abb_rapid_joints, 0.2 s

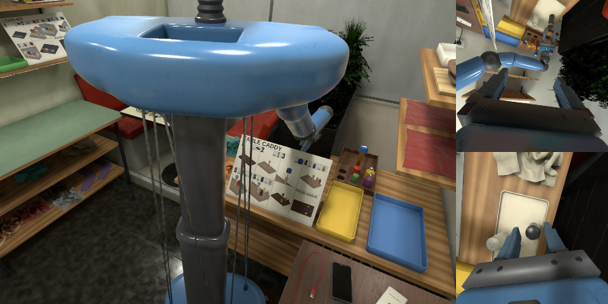R joints 26 39 49 17 -97 62, 595 -393 111, -1 32 -95, 100 5 1, 48. L joints -14 31 109 60 -106 -41, 512 -86 437, -3 -85 -53, 100 -4 0, 94. Torso joints 846. Base. Camera -708 -158 915, 82 12 -56, 16 -99 2
T_ROB_R: MoveAbsJ [25.7,38.9,49.2,16.8,-96.7,61.9], vmax, fine, tool0;
T_ROB_R: g_MoveTo 48.2;
T_ROB_L: MoveAbsJ [-14.4,30.9,108.8,59.9,-106.5,-41.4], vmax, fine, tool0;
T_ROB_L: g_MoveTo 94.0;
Set_torso [845.5];
Set_base [0.0,0.0,0.0];

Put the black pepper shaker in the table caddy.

T_ROB_R: MoveAbsJ [25.8,38.8,49.4,16.8,-96.8,61.9], vmax, fine, tool0;
T_ROB_L: MoveAbsJ [-14.3,30.9,108.7,59.9,-106.5,-41.4], vmax, fine, tool0;
Set_base [0.1,-0.1,0.0];
